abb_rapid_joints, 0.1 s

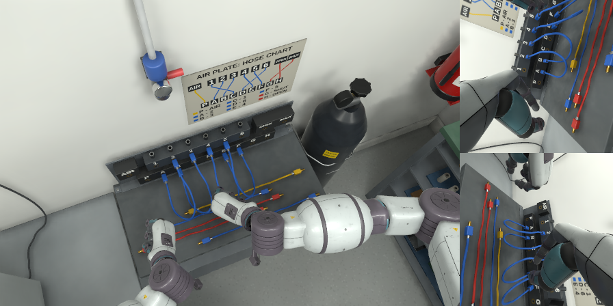R joints 66 34 -79 117 11 -74 24, 649 -2 949, 46 -35 -82, 66 75 5, 7, tips 22 39 153, 24 78 154, 8 55 93. L joints 46 55 -59 121 6 -71 27, 630 273 912, 31 50 -81, -88 46 -5, 6, tips 22 -39 153, 24 -77 154, 9 -54 93. Torso joints 547. Base. Camera 347 153 2059, 36 -17 -92, -37 -93 2
T_ROB_R: MoveAbsJ [66.0,34.0,-78.5,116.6,11.3,-74.2,23.9], vmax, fine, tool0;
T_ROB_R: g_MoveTo 7.0;
T_ROB_R: Set_thumb [21.6,38.8,152.7];
T_ROB_R: Set_index [23.9,77.9,154.5];
T_ROB_R: Set_middle [8.3,54.6,92.9];
T_ROB_L: MoveAbsJ [45.6,55.2,-58.8,121.1,6.5,-71.2,26.9], vmax, fine, tool0;
T_ROB_L: g_MoveTo 6.4;
T_ROB_L: Set_thumb [21.9,-38.9,152.8];
T_ROB_L: Set_index [23.8,-77.2,154.4];
T_ROB_L: Set_middle [8.7,-54.2,92.8];
Set_torso [546.8];
Set_base [0.0,0.0,0.0];

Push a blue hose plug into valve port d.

T_ROB_R: MoveAbsJ [63.0,34.0,-78.3,118.9,6.4,-83.7,30.2], vmax, fine, tool0;
T_ROB_R: g_MoveTo 6.9;
T_ROB_R: Set_thumb [22.1,38.9,152.7];
T_ROB_R: Set_middle [8.2,54.7,93.1];
T_ROB_L: MoveAbsJ [44.3,52.5,-58.7,120.8,3.3,-76.8,30.5], vmax, fine, tool0;
T_ROB_L: Set_thumb [21.7,-38.7,152.8];
T_ROB_L: Set_index [23.5,-77.7,154.4];
T_ROB_L: Set_middle [8.7,-54.2,93.3];
Set_base [0.0,-0.1,0.0];
